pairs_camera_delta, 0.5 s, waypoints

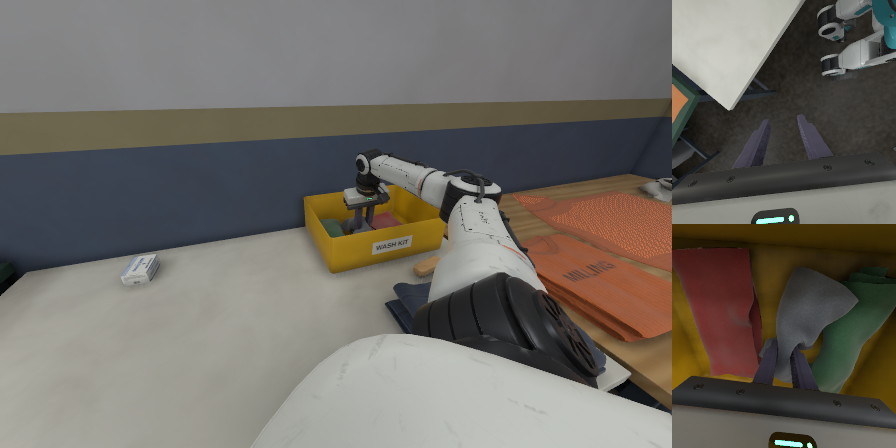R 90 17 855, -1 71 70, -96 19 -21, 22. L -398 333 -113, -10 79 60, 91 32 -28, 51. Base. Head -66 29. Camera 460, 0 -88 -48

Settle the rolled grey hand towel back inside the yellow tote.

R: position x=+2 y=+4 z=+8 rotation rx=-1.8 ry=-0.1 rz=+1.4 grip=-1 | L: position x=+0 y=+0 z=+0 | base forward=+0 left=+0 turn_left=+0.0
